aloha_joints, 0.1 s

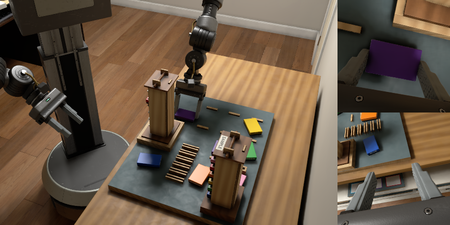R joints 82 47 -107 118 -18 -33 -83, 573 -141 1010, 61 51 -61, 64 -77 0, 56. L joints 83 50 -120 100 -31 -8 -97, 533 295 862, 27 -32 -91, -77 -63 0, 75. Torso joints 815. Base. Camera 1441 -274 1756, -67 36 -64, 48 88 0
[1.455, 0.870, -2.097, 1.745, -0.538, -0.142, -1.686, 0.69, 1.438, 0.812, -1.861, 2.065, -0.311, -0.580, -1.457, 0.51, 0.815, 0.000, 0.000, 0.000]

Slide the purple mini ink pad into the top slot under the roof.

[1.453, 0.870, -2.097, 1.745, -0.538, -0.143, -1.686, 0.82, 1.438, 0.813, -1.861, 2.065, -0.311, -0.580, -1.457, 0.51, 0.815, 0.000, 0.000, 0.000]
